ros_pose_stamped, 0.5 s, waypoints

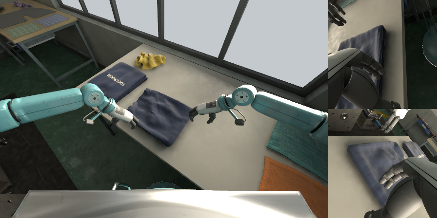R 437 -177 853, 1 1 -100, 23 97 1, 61, tips 15 9 124, 21 85 125, 4 85 125. L 412 190 836, 0 20 -98, -3 98 20, 61, tips 15 -9 124, 21 -85 126, 4 -85 125. Base. Head 0 55. Camera 130 0 1383, 57 0 -82, 0 -100 0
right_pose: {position: {x: 0.4365, y: -0.1767, z: 0.8529}, orientation: {x: 0.117, y: 0.993, z: 0.003, w: 0.003}}
right_gripper: {position: 0.0611}
right_thumb: {thumb_x: 0.0147, thumb_y: 0.0088, thumb_z: 0.1242}
right_index: {index_x: 0.0215, index_y: 0.0849, index_z: 0.1253}
right_middle: {middle_x: 0.0041, middle_y: 0.0849, middle_z: 0.1251}
left_pose: {position: {x: 0.4125, y: 0.1898, z: 0.8363}, orientation: {x: 0.016, y: -0.995, z: -0.102, w: 0.001}}
left_gripper: {position: 0.0609}
left_thumb: {thumb_x: 0.0150, thumb_y: -0.0089, thumb_z: 0.1245}
left_index: {index_x: 0.0209, index_y: -0.0847, index_z: 0.1256}
left_middle: {middle_x: 0.0038, middle_y: -0.0848, middle_z: 0.1255}
base: {forward: 0.0000, left: 0.0000, turn_left: 0.000}
head: {pan: 0.001, tilt: 0.959}

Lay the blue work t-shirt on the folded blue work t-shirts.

right_pose: {position: {x: 0.4655, y: -0.1730, z: 0.8493}, orientation: {x: 0.165, y: 0.986, z: 0.003, w: 0.001}}
right_gripper: {position: 0.0652}
right_thumb: {thumb_x: 0.0148, thumb_y: 0.0065, thumb_z: 0.1241}
right_index: {index_x: 0.0214, index_y: 0.0868, index_z: 0.1252}
right_middle: {middle_x: 0.0041, middle_y: 0.0868, middle_z: 0.1251}
left_pose: {position: {x: 0.4216, y: 0.0973, z: 0.8487}, orientation: {x: 0.311, y: -0.948, z: -0.062, w: 0.021}}
left_gripper: {position: 0.0634}
left_thumb: {thumb_x: 0.0150, thumb_y: -0.0073, thumb_z: 0.1245}
left_index: {index_x: 0.0209, index_y: -0.0861, index_z: 0.1255}
left_middle: {middle_x: 0.0038, middle_y: -0.0862, middle_z: 0.1255}
head: {pan: 0.003, tilt: 0.957}
